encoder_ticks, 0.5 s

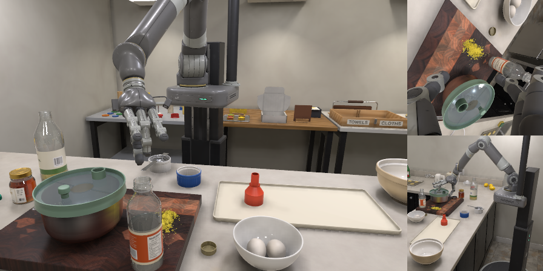R joints -31 38 -35 108 66 45 -113, 689 116 196, 39 33 -86, 61 60 51, 96, tips 0 -67 176, 30 120 162, 0 53 178, -30 125 157. Torso joints 931. Base. Camera 1283 506 445, -90 -33 -28, -35 94 0
1700,2477,1646,3275,2795,2558,759,96,0,-67,176,30,120,162,0,53,178,-30,125,157,931,0,0,2048

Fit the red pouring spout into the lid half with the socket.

1735,2464,1747,3467,3265,2664,583,64,0,-49,176,30,125,156,0,37,178,-30,125,156,931,0,0,2048
